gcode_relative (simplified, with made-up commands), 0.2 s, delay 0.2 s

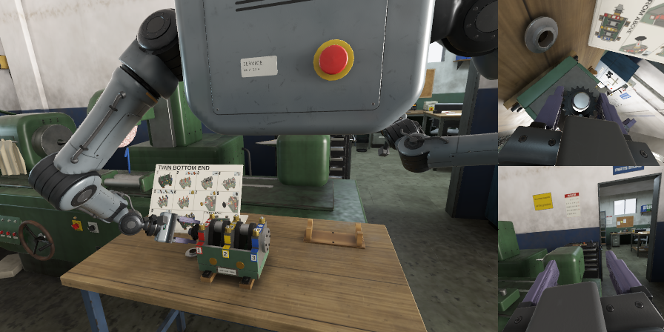R 535 -207 1276, 97 16 19, 14 -98 10, 80. L 260 385 911, 58 -70 -41, 57 -1 82, 56. Base. Camera -452 -54 1370, 92 29 -28, 29 -96 -5

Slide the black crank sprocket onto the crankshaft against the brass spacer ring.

T2 G91 G1 X0.8 Y-5.3 Z-0.1 A-0.2 B-0.1 C0.0 S46.4
